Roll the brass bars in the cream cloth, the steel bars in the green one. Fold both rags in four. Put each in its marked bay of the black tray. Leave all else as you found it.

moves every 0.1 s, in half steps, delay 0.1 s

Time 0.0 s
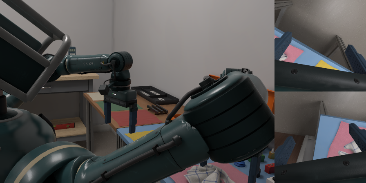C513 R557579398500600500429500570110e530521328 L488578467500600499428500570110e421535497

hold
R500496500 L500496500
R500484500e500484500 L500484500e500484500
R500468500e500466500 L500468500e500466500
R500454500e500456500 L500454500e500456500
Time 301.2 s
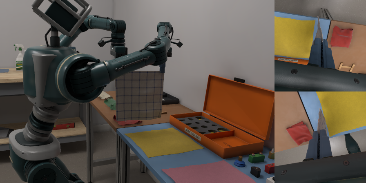C513 R531551602500600500533500405002e518521534 L476551584500600501468499595002e421492637

B507535509
B507534509
B507533508
B507532508
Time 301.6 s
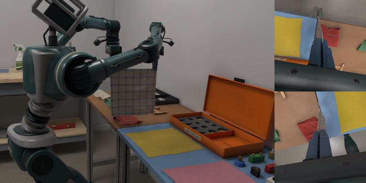C513 R523551620500600500535500406002e511521551 L468551600500600501465499594002e412492652

B506531508
B506530508
B506528507
B506526506
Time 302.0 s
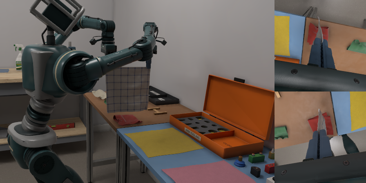C513 R516551634500600500537500407002e507521563 L461551613500600501463499593002e406492661

B505525506
B505524506
B505523506
B505521506
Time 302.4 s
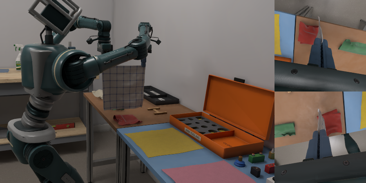C513 R509551646500600500539500408002e501521575 L455551624500600501461499592002e398492672

B504519505
B504518504
B503516504
B503514504
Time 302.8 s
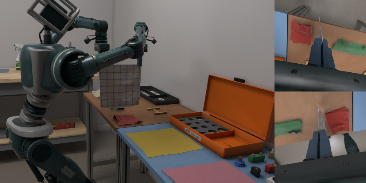C513 R503551657500600500541500409002e496521587 L449551634500600501460499591002e392492681

B503512503
B502511503
B502509502
B502507502
